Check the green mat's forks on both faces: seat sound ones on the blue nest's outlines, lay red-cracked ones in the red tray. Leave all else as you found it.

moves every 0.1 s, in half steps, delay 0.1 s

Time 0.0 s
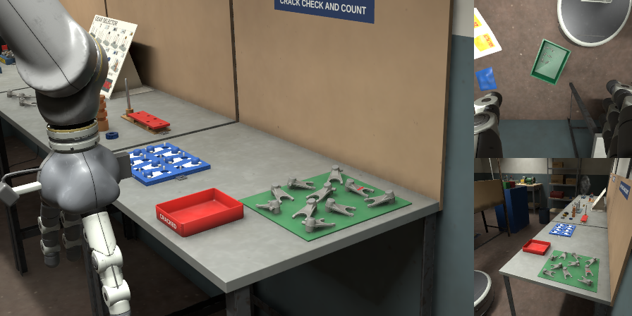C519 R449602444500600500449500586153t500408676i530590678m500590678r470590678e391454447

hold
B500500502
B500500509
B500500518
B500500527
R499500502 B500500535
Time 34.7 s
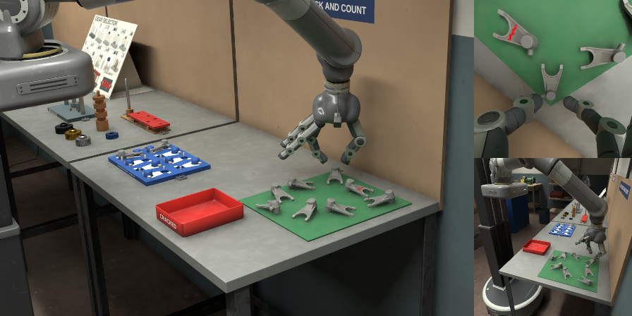C519 R553641649498599516401496514031t500472675i530625657m500526678r470625657e491517586

R498536499499502497500
R496540499
R497534501
R498526499
R500518500t500503501m500495500
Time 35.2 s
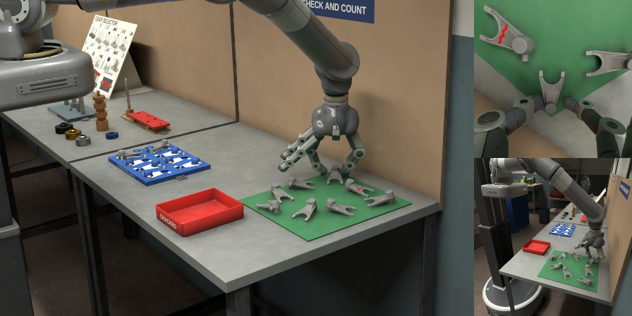C519 R552650649499599516401497515031t500472675i530625657m500526678r470625657e492522588

R504506500t500511501m500487500
R504504500t500510501
Rt500501500m500497499
R497506501501500503500t500502498i500498502m500493496r500496503
Rt500505497i500493506m500487494r500493506
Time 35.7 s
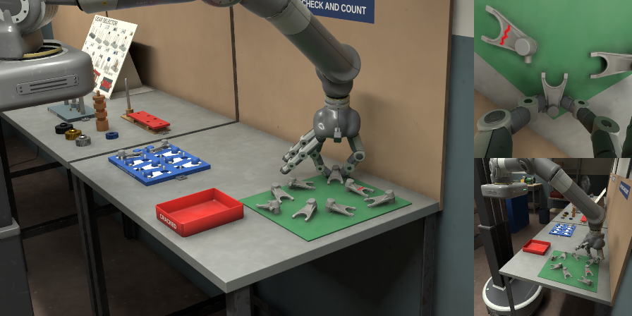C519 R554650649500599516401497515020t500477676i530625657m500520679r470624657e492523588

Rt500507497i500491507r500492506
R497502501t500509497i500491507m500487495r500492506
R496488500498500499500i500492506r500492506e500492494
R493472502494502498500i500492505r500492505e496470499
R487452506487504490500i500492505r500492505
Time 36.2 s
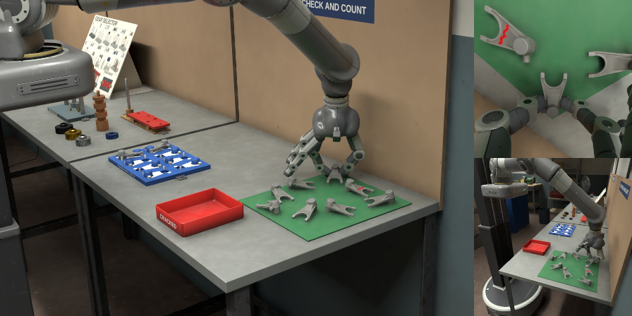C519 R553649649500599514401498516018t500477675i530613667m500519678r470613666e492523587

R472442513477506482500i500492505r500492505
R453442516472508478500i500492505r500492505
R437448518470508478500i500492504r500492505
R428456519472508478500r500492504
R424462520472508478500i500496502
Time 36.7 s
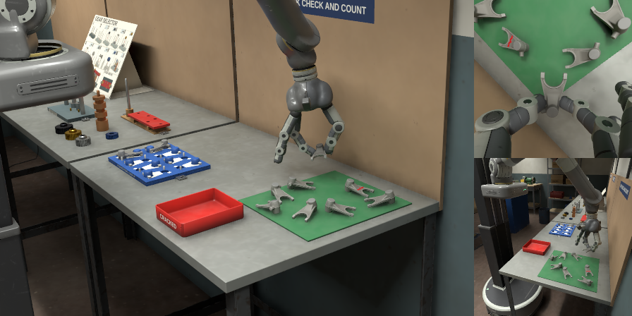C519 R542635652518598492404519520018t500478675i530600674m500519678r470600674e485499603

R424466520470508478500i500496502
R424468520470508478500r500498501
R423468522470510478500
R423470522470510478500e435492591
R421472521470508478500
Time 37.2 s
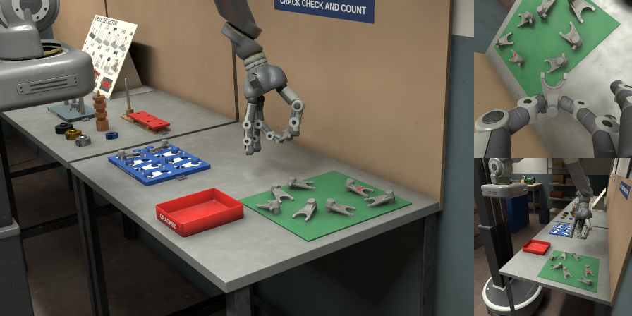C519 R521626657537587466413545519018t500478675i530595676m500519678r470595676e467485631

R422474519470508478500
R421474521470510478500
R421476521470510478500
R421478521470510478500
R422478519470508478500
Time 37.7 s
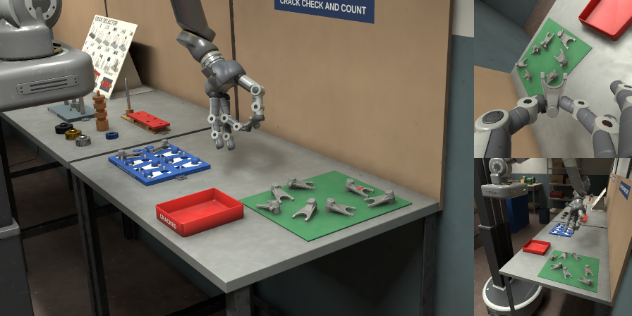C519 R500618662549565442426566511018t500478675i530595676m500519678r470595676e449487653

R422478519470508478500
R424480520470510478500
R433482517470510478500
R443486514472508478500
R458490509476506480500
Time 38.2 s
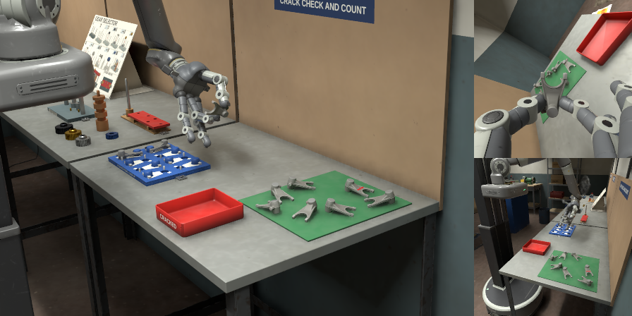C519 R480612667554536424441581496018t500478675i530595676m500519678r470595676e428500671

R472494506479506483500
R486498503487504490500
hold
hold
hold
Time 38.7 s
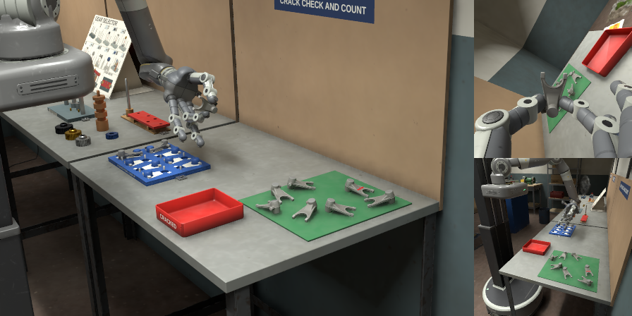C519 R475610668554520419449585487018t500478675i530595676m500519678r470595676e419512677

R490502505509504504500
R478508513521508508500e527466485
R469512520528510511500
R462516522532512512500
R454520525534514513500
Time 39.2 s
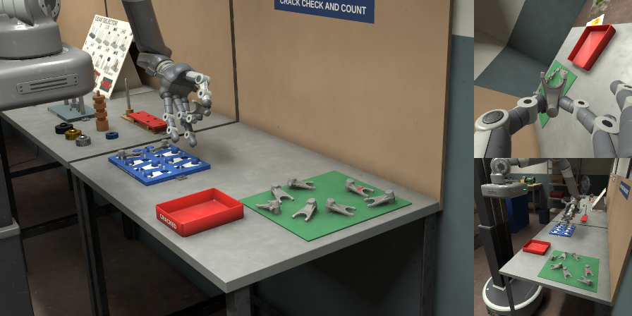C519 R469613671548536420444583504018t500478675i530595676m500519678r470595676e423506675

R448520529535514514500
R448522529535512514500
R449522527533512515500
R449524527533512515500
R448524529535512514500
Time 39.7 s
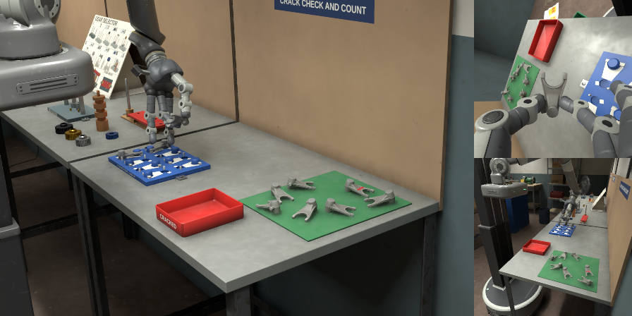C519 R455620679532566432437569536018t500478675i530595676m500519678r470595676e430496668

R449524527535514514500
R449526525533514515500
R449528525533512515500
R449528525535512516500
R452530524535512516500e538488470
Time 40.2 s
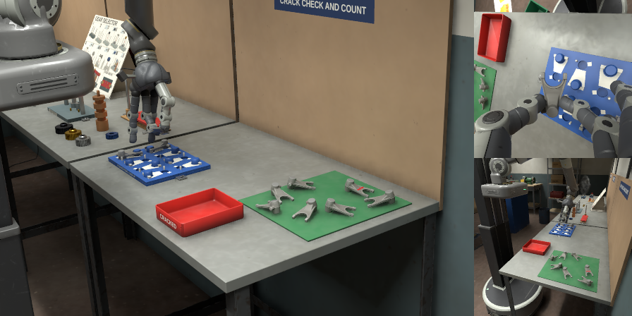C519 R440628688516587454436545562018t500478675i530595676m500519678r470595676e437489662

R455534521534512513500e536494473
R458540520534512513500e532498478
R461544517535512516500e529502481
R473546509535512516500e531504480
R487546501534512513500
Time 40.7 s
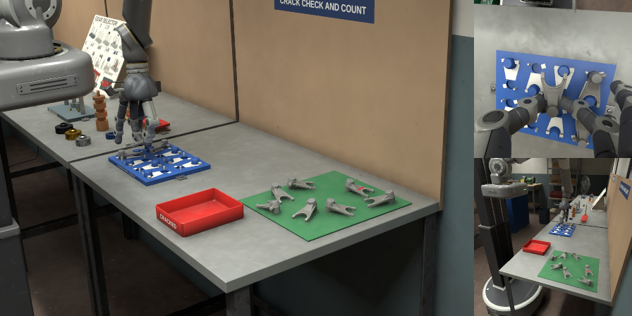C519 R427640694500599483441513579018t500478675i530595676m500519678r470595676e445488656

R496538499524508509500
R497526497514504508500
R501514498507502503500
hold
hold
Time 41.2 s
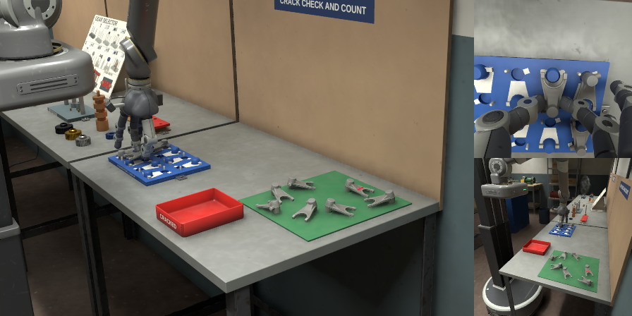C519 R426647695493600500445496583018t500478675i530595676m500519678r470595676e449490654

hold
R501504498499500502500
R500506496
R500508496
R500508500t500506498m500491497
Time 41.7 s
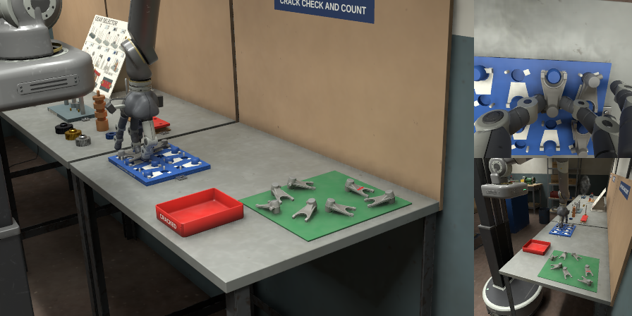C519 R426648694492600499445496584018t500478675i530595676m500519678r470595676e450491654

R500506500t500502499m500497499
Rt500499500m500501500
Rt500497500m500502500
Rt500496500m500502499
Rm500502500
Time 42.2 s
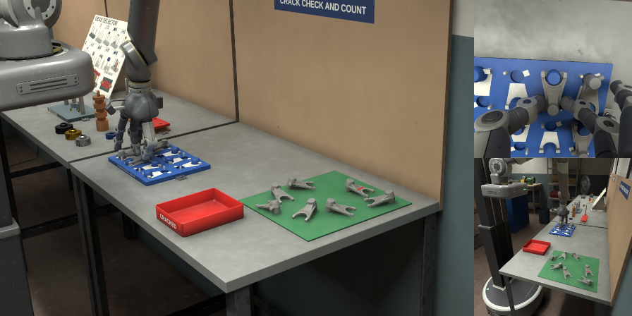C519 R426649694492600499445496583021t500477675i530595676m500521678r470595676e450491655

Rt500496501m500502500
R503500499500502500500t500496501
Rt500495501
R500498500
R500480500t500496501
R503460497t500498501i500507497m500502500r500507497
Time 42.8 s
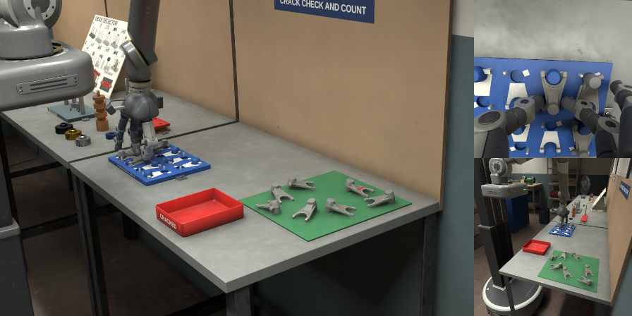C519 R426649694492600499446496584027t500473675i530595676m500523678r470595676e450491655

R512456485500506500500t500500501i500517491r500517491
R525462473501512498500t500501500i500517490m500502500r500520488
R543472456501522498500t500501500i500514491r500519487
R555482442501530496500i500511491r500512491
R565490431501534496500i500510492r500508493
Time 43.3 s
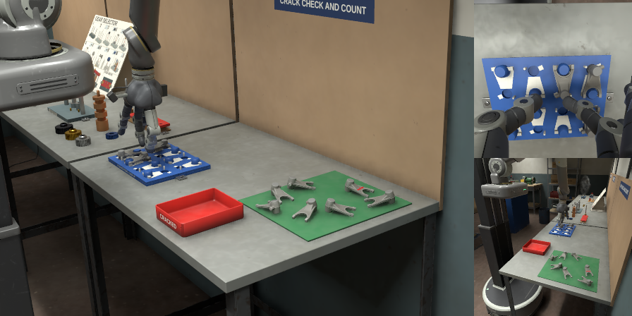C519 R432639688494600501454496589031t500472676i530613667m500525678r470616665e451481647

R566494429501534496500i500505496r500504496
R569496428501534496500r500504496
R568498430500534496500i500505496r500503497
R569498428500534496500r500503497
R568498430500534494500i500502498r500503497
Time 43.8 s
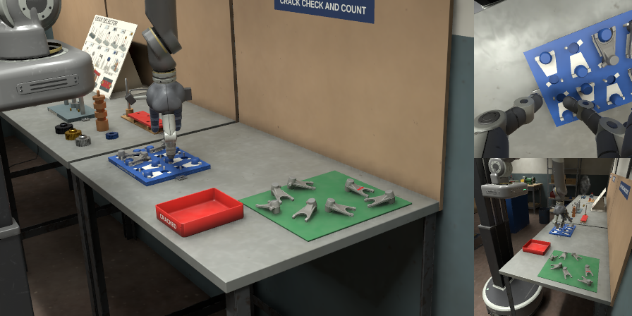C519 R450637669498600504486496599031t500472676i530622659m500526678r470620661e452473639

R566500429500534494500i500502498r500503497
R568500430498534495500i500503497r500503497
R571498429498534495500r500503497
R571500429498534495500r500503497
R568500430498534495500
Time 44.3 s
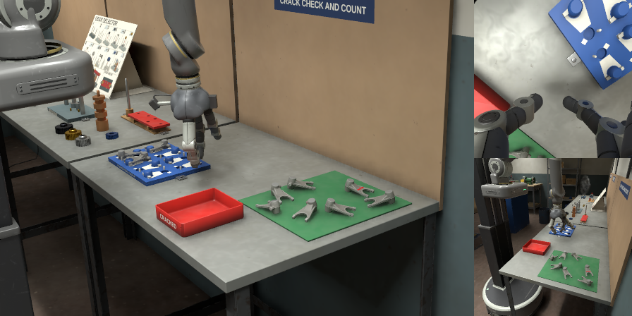C519 R470637649504600503519496598031t500472676i530622659m500526678r470617664e455470632

R568500430498534495500r500505496
R569500428498534495500r500506495
R569502428498534495500r500505496
R568502430498534495500r500505496
R568502430495534496500r500505496
